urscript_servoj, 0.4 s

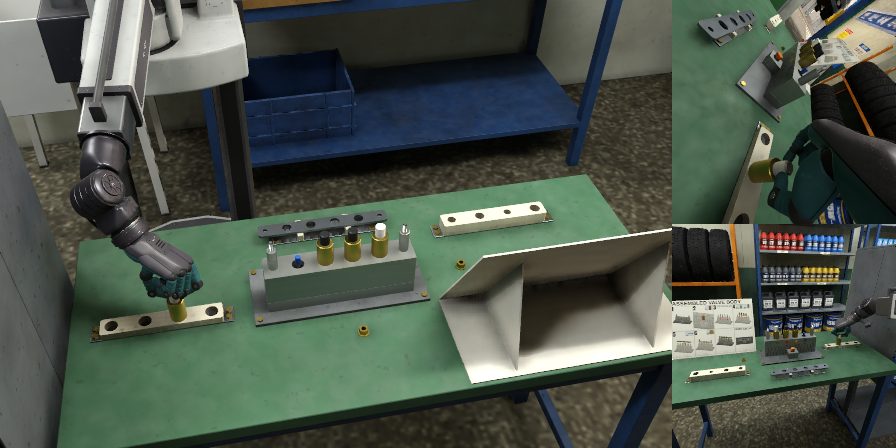R joints 8 76 64 40 -58 -102, 652 11 66, 29 -11 -95, 33 94 -1, 0, tips 18 33 104, 19 61 105, 7 32 74, -8 28 68, -16 30 59. Torso joints 715. Base. Camera 1531 130 1014, -72 14 -68, 21 98 -1
servoj([0.1475, 1.3234, 0.064, 0.6907, -1.0145, -1.7740])
rq_move(255)
set_thumb([0.018, 0.033, 0.104])
set_index([0.019, 0.061, 0.105])
set_middle([0.007, 0.032, 0.074])
set_ring([-0.008, 0.028, 0.068])
set_little([-0.016, 0.030, 0.059])
set_torso([0.715])
set_base([0.000, 0.000, 0.0000])

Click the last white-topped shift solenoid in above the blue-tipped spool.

servoj([0.1258, 1.4007, 0.051, 0.6525, -1.0496, -1.6833])
set_thumb([0.018, 0.037, 0.102])
set_index([0.020, 0.055, 0.101])
set_middle([0.007, 0.032, 0.072])
set_ring([-0.008, 0.028, 0.065])
set_little([-0.016, 0.031, 0.057])
